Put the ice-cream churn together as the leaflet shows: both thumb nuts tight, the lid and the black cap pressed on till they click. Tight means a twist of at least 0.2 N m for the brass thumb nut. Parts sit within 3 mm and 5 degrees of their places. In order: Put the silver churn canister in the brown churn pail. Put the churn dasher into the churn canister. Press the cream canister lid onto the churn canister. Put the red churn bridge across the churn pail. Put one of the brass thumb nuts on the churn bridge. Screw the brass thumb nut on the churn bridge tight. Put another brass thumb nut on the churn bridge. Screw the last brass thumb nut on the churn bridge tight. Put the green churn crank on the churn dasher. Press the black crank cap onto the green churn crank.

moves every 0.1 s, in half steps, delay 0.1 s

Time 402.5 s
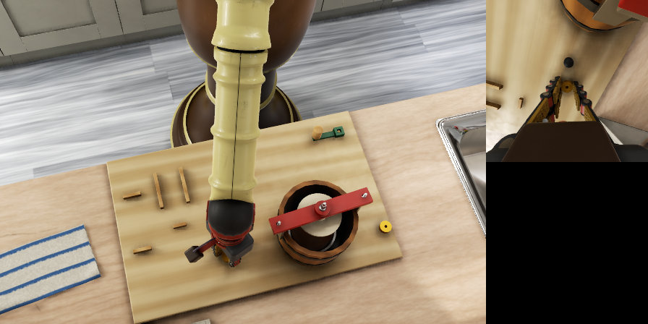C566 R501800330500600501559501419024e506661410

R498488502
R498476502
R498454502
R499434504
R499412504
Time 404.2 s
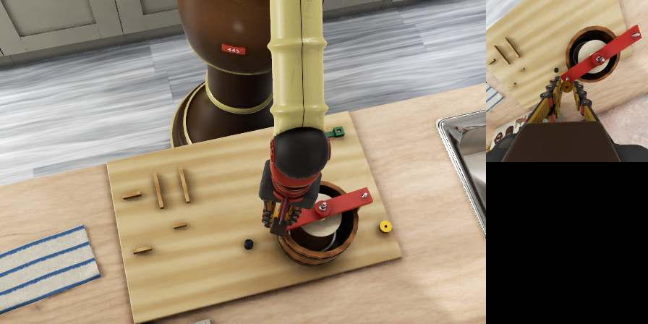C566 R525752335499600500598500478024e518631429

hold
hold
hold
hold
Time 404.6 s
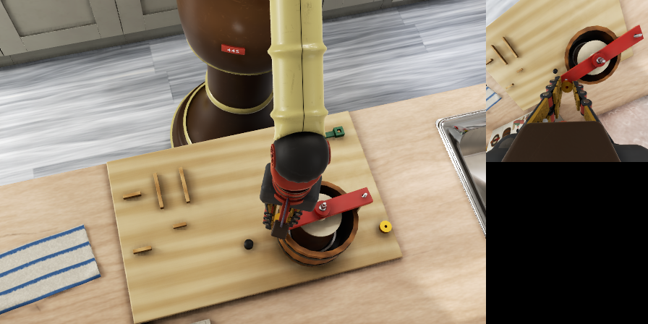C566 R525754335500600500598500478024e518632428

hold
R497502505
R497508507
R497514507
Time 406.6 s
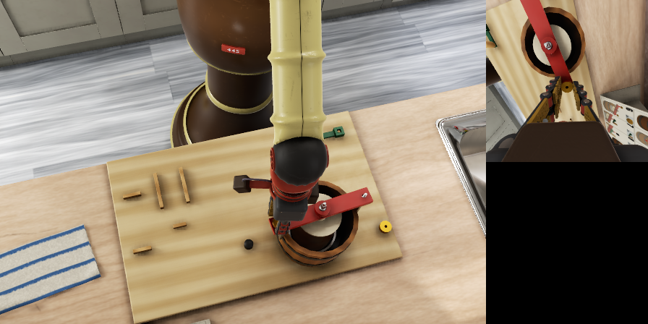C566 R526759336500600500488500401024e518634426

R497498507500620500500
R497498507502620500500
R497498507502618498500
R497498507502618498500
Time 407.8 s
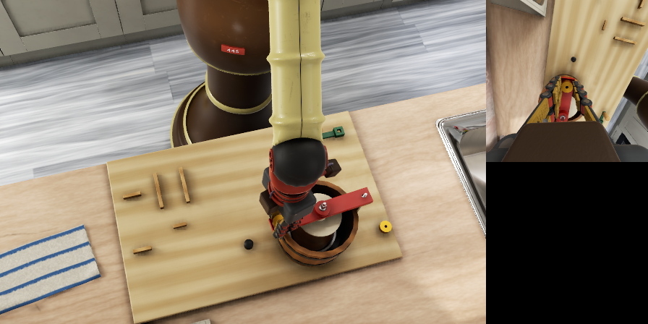C566 R525759336500600500461500592024e518634426

R501498506500620498500
R501498506502620498500
R501498504502618498500
R501498504502616500510
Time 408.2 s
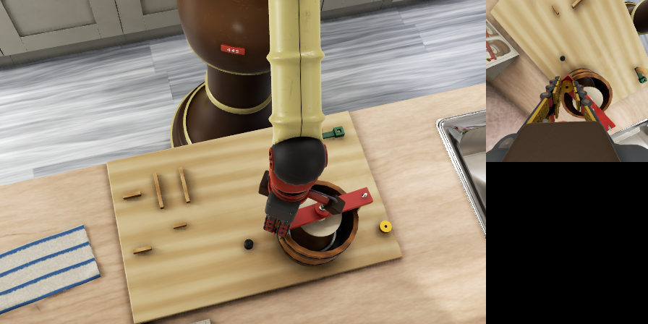C566 R525759336500600500546500589024e518634426

R501498504500600500508
R501498504500574498500
R501498504500514498500
R501498504500456500500
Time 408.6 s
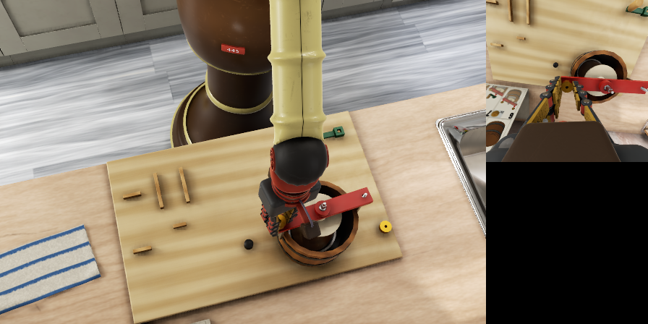C566 R525759336500600500593500537025e518634426

R498496502500412500500
R497494503500390500500
R497496503500380500500
R497496503500378500500
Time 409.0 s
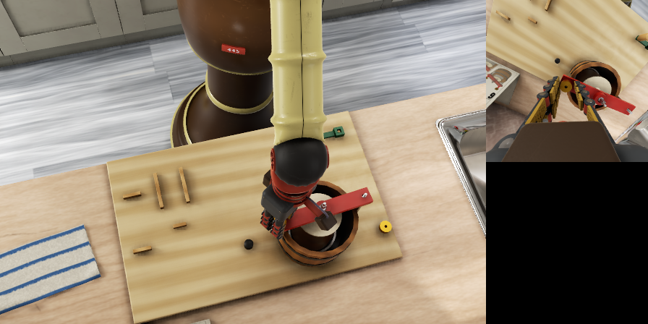C566 R526759336500600500562500579032e518634426

R498496502500378500500
R498496502500378500500
R499496504500378500500
R499496504500378500500
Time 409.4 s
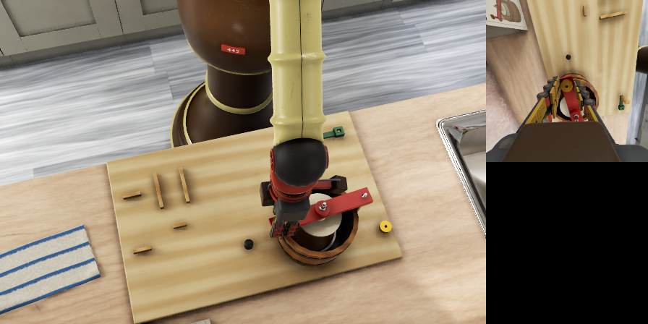C566 R526759336500600501478499597032e518634426

R498496502500380500500
R497496503500380500500
R497496503500378500500
R498496502498378500500
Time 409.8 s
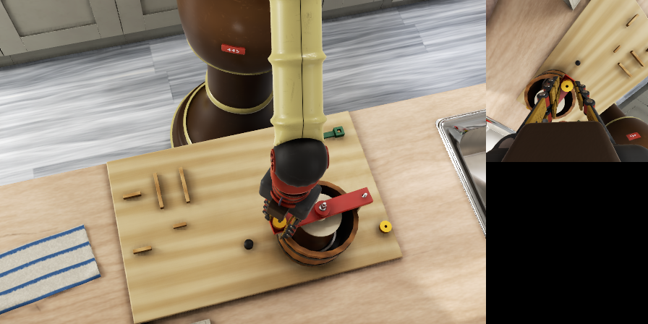C566 R526759336500600501410499544032e518634426

R498496502500378500500
R499496504500378500500
R498496502500380500500
R498498502500380500500
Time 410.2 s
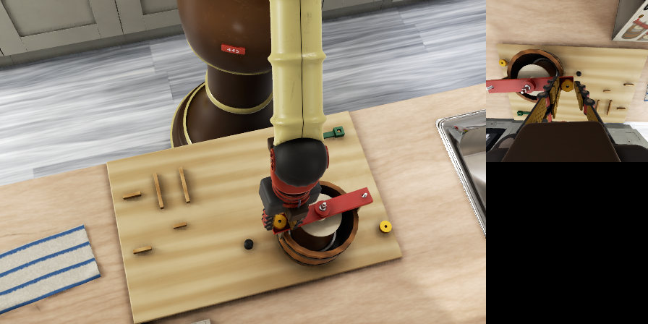C566 R526759336500600501409500458032e518634426

R498496502500378500500
R499496504500378500500
R497496505498378500500
R497496503498378500500
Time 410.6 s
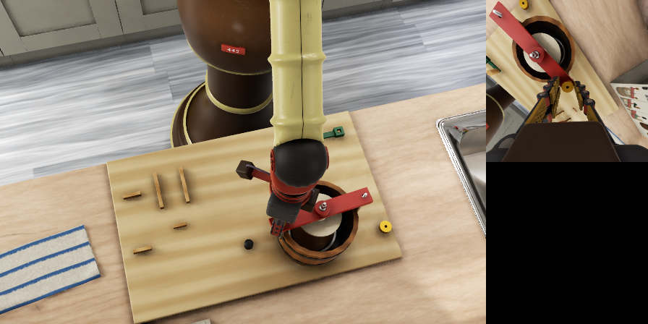C566 R526759336500600501486501401032e518633426

R498496502500378500500
R498496502500380500500
R498498502500380500500
R498496502500382500488
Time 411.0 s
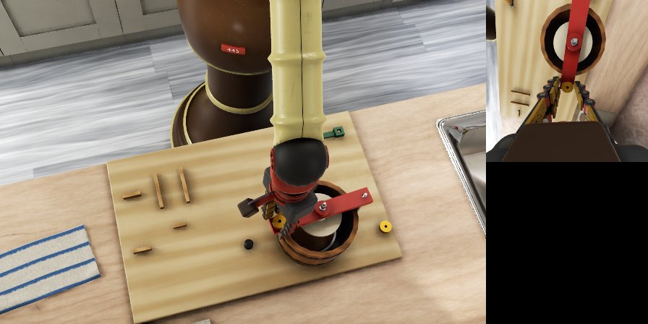C566 R526759336500600500559501420032e518633426

R499496504500398500500
R499496504500420498500
R499496504500454498500
hold
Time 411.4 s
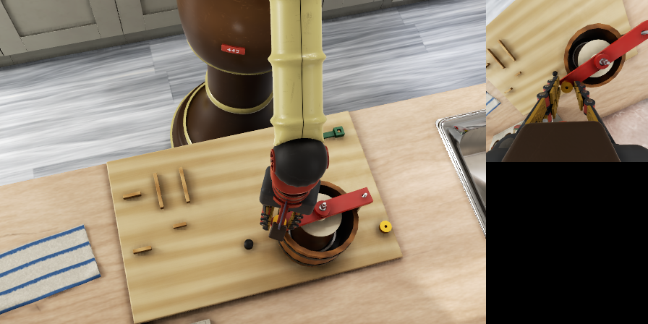C566 R526759336500600501598500481032e518633426

hold
hold
hold
hold
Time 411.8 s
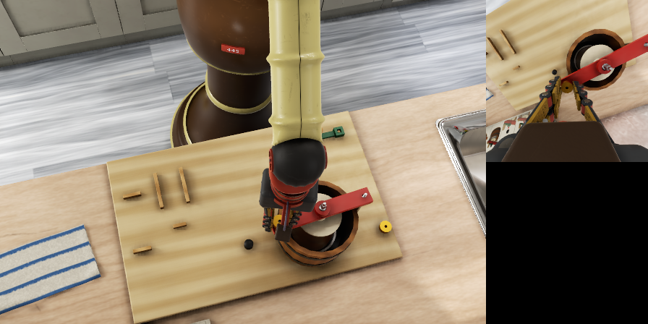C566 R525759336500600501599500488025e518633426

R498496502498530500500
R498496502500562500500
R498496502500592500500
R498496502500612500500
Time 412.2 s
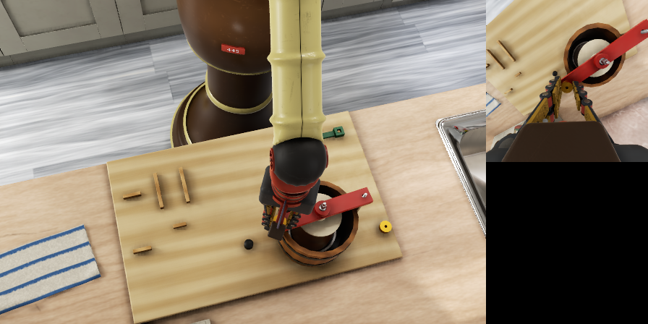C566 R526759336500600500594500467025e518633426

R498496502500620500500
R497496505500622500500
R497496505500622500500
R497496505500622500500
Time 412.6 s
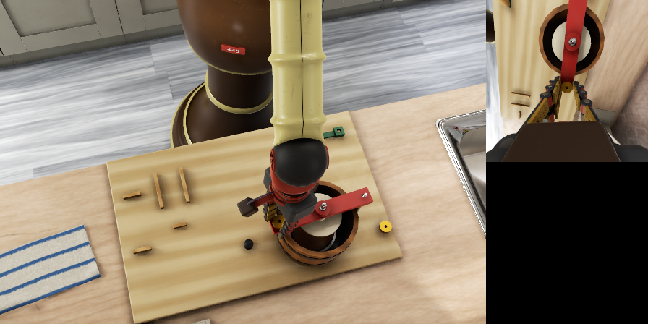C566 R526759336500600500538500407025e518633426

R497496505502622498500
R497496507502622498500
R497496507500622500500
R497496507502622500500
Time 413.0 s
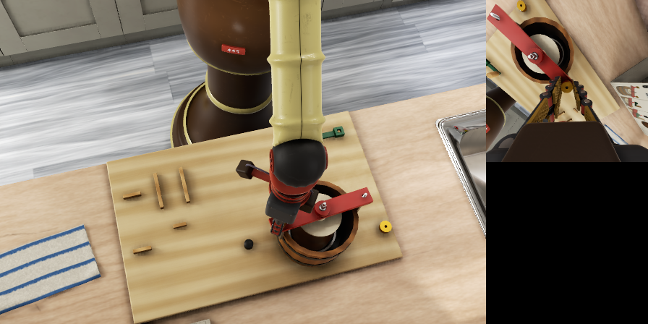C566 R526759335500600500452500412025e518633426

R499496506502622500500
R499496506502622500500
R499496506500622500500
R499496506500622498500
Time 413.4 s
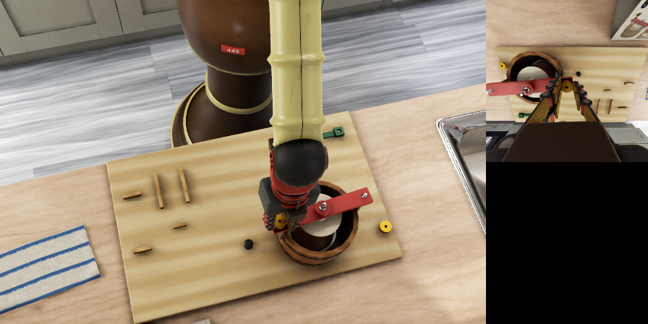C566 R525759335500600500402500482025e518633426

R501496506500620498500
R501496506502620498500
R501496504502622498500
R501496504502622498500
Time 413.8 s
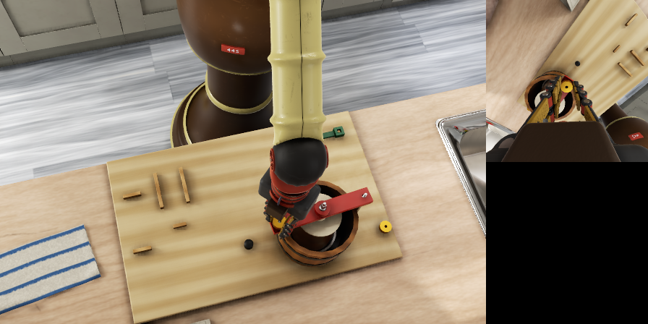C566 R525759336499600500424500565025e518633426

R501496504500622498500
R501496504500622498500
R499496504500622500500
R499496504500622500500
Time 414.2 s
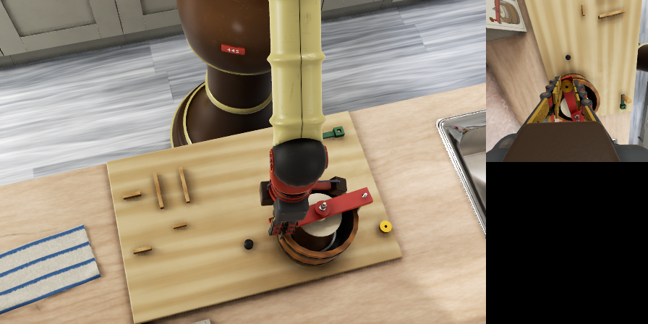C566 R525759336500600500513500599024e518633425

R499496504500622498500
R499496504500620498510
R499496504500602500508
R499496504500574500500
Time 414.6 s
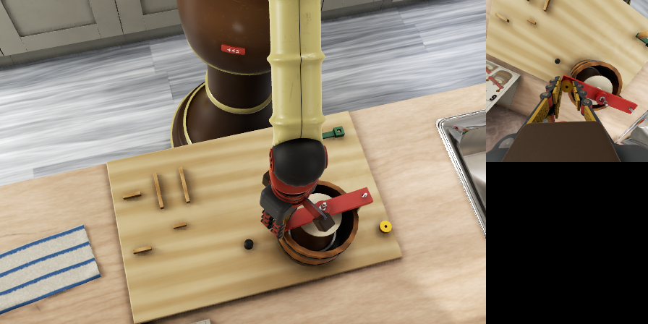C566 R526759336500600500579500561024e518633426

R499496504500516500500
R499496504500458500500
R499496504500412500500
R498498502500388500500
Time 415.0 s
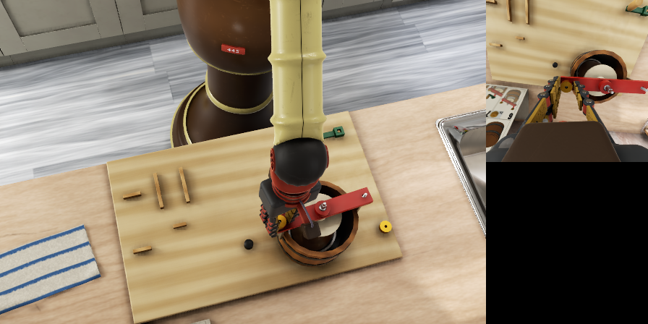C566 R526759336500600500588500548033e518633426

R497498503500380500500
R497496503500378500500
R497496503500378500500
R498496502500378500500
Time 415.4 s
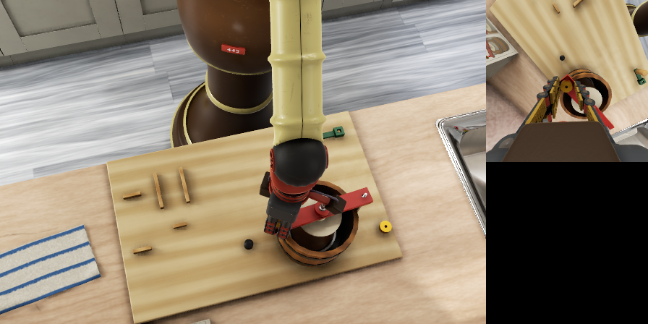C566 R526759336500600500523500597033e518633425

R499496504500380500500
R499496504500380500500
R498496502500378500500
R498496502500378500500
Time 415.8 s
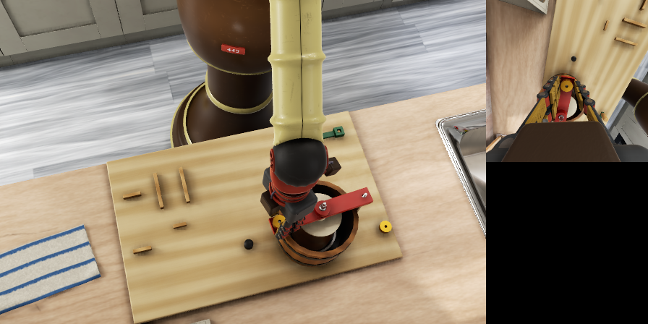C566 R526759336500600500439500579033e518633425

R498496502500378500500
R497498505498378500500
R497498503498378500500
R498496502500380500500
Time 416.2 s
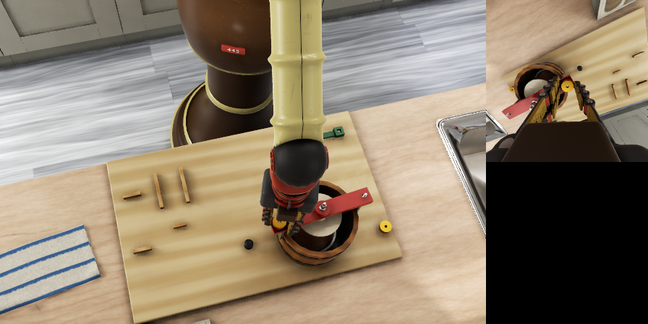C566 R526759336500600500400500502033e518633425

R498496502500380500500
R498496502500378500500
R499496504500378500500
R498496502498378500500
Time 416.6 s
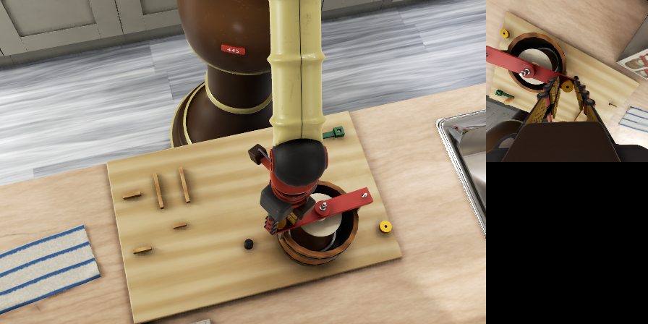C566 R526759336500600501435500424033e518633425

R499496504498378500500
R497496505500378500500
R498496502500380500500
R498496502500380500500
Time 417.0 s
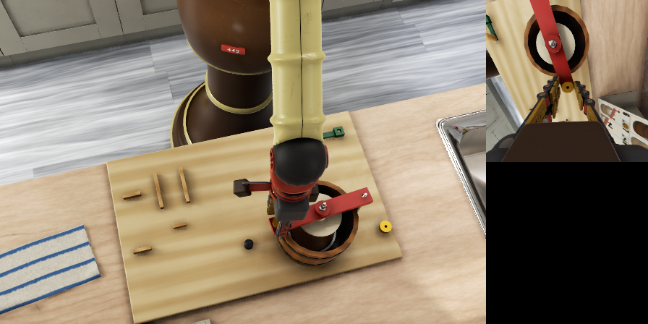C566 R526759336500600500518500402033e518633425

R498496502498378500500
R498496502498382500488
R499496504500398500500
R499496504500420500500
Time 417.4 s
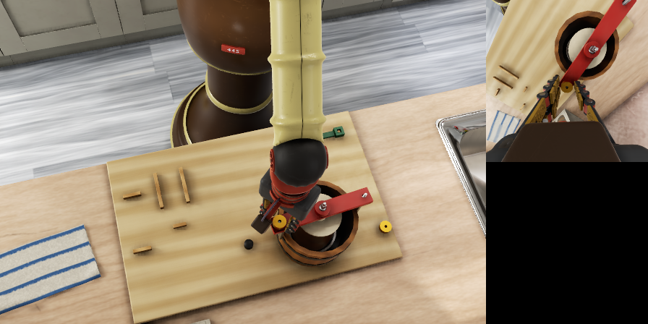C566 R526759336500600500587500451033e518633425

R497496503500454500500
R497496503
hold
hold
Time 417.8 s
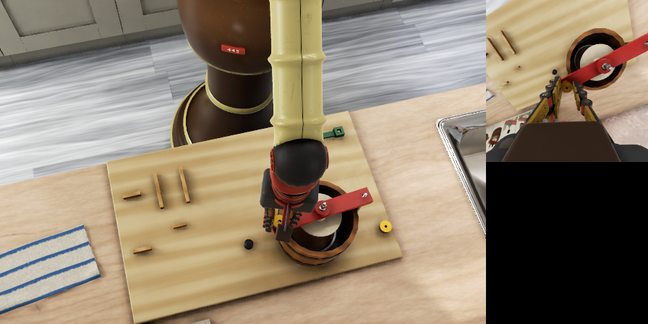C566 R526759336500600501599500487025e518633425

hold
hold
R498496502500530500500
R498496502500562500500
R498496502500592500500
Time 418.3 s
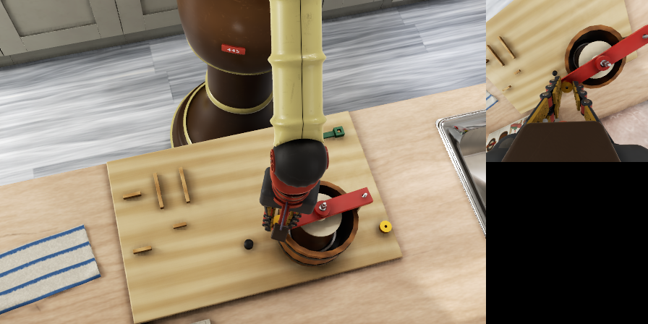C566 R526759336500600501596500472025e518633425

R497496503500610500500
R497496505500620500500
R497496505500622500500
R497496505500622500500
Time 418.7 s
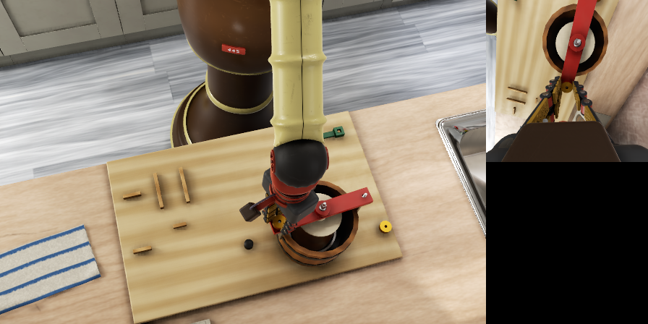C566 R526759336500600501547501412025e518633425

R497496505500620500500
R497496507500620500500
R497496507500622500500
R497496507500622500500
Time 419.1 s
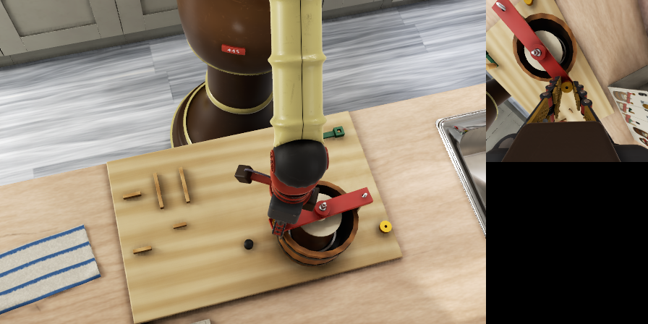C566 R526759335500600500462500408025e518633425

R497496507500622500500
R498496509502622498500
R500496508502622498500
R499496506502622500500
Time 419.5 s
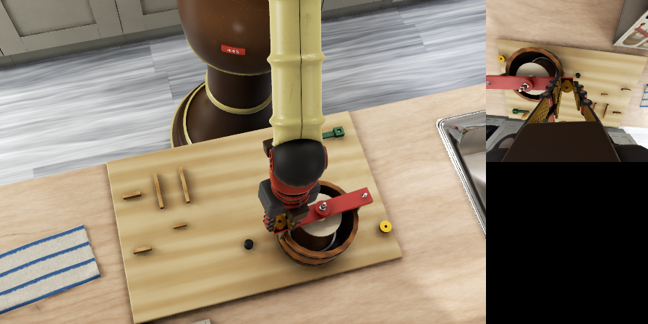C566 R525759335500600500404500472024e518633426

R501498506502620500500
R501498506500620500500
R501498506500622498500
R501498506502622498500
